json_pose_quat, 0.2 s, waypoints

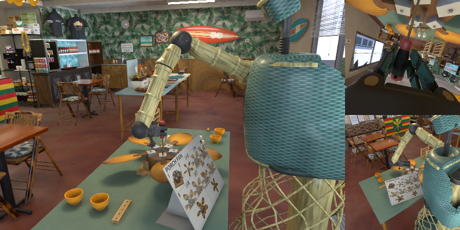R 633 -64 1026, -18 -92 -34, 98 -19 0, 32. Base. Camera 266 1191 1491, 22 -94 -27, -97 -23 -2
{"arm": {"position": [0.633, -0.064, 1.026], "rotation": [0.366, 0.630, 0.522, -0.444], "gripper": 0.032}, "base": [0.000, 0.000, 0.000]}

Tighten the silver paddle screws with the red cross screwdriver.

{"arm": {"position": [0.634, -0.066, 1.023], "rotation": [0.336, 0.665, 0.481, -0.462], "gripper": 0.023}}
